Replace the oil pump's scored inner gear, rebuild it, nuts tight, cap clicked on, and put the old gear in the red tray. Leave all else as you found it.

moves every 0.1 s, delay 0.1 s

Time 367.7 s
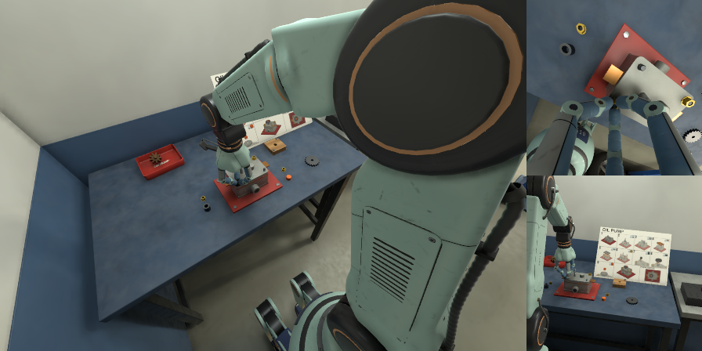C550 R481614345501600506586496552007t500489645i510506645m491506645e529512282

R500499499500559503500
R501499499500555503500
R500499499501535502500
hold
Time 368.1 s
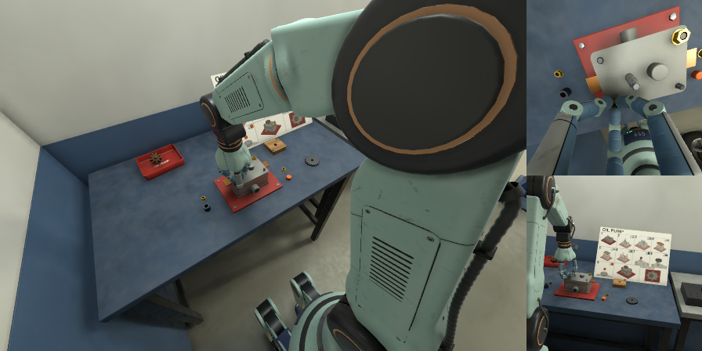C550 R481614345501600506596500473007t500489645i510505645m491506644e529512282

hold
R500499500500500500500
Ri472486478m525482479
R501498499t500516491i478489485m520486485
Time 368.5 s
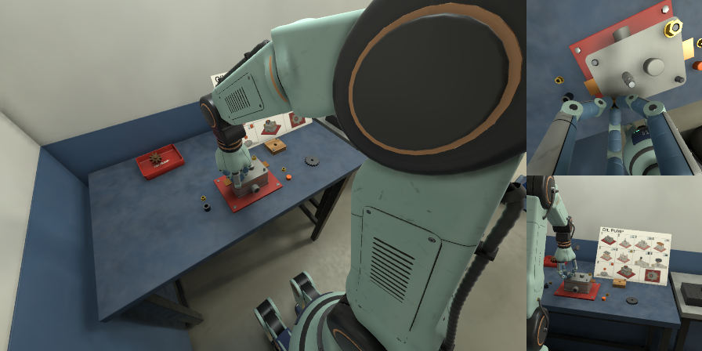C550 R481614345501600506595501468007t500489645i510505645m491506644e529512282

R500496499t500506497i492496496m507495496
R500494499500495500500t500499500i501500500m500501500
R500493500500475499500t500497500i503501500m498502500
R500492500500453497500
